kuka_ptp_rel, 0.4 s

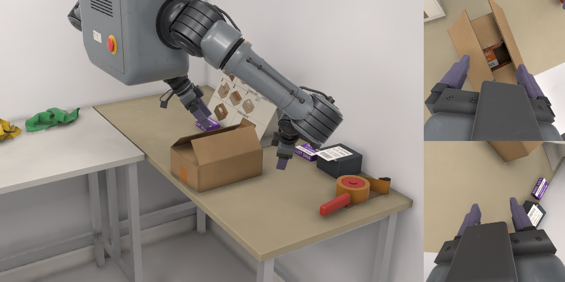R joints 44 40 -77 97 -38 -23 -17, 464 -67 154, 27 48 -84, 60 59 53, 60. L joints 11 72 -56 129 -19 -35 68, 357 218 213, 48 -34 -81, -55 -83 2, 94. Torso joints 667. Base. Camera -653 -1362 972, 50 76 -41, 84 -54 1

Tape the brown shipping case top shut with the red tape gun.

R: PTP_REL {A1 4.82, A2 1.25, A3 -5.56, A4 -4.36, A5 1.00, A6 -3.12, A7 -19.23}
L: PTP_REL {A1 -1.48, A2 -6.29, A3 -1.41, A4 2.55, A5 5.42, A6 -17.96, A7 6.99}
SET_torso({t1 -1.5})
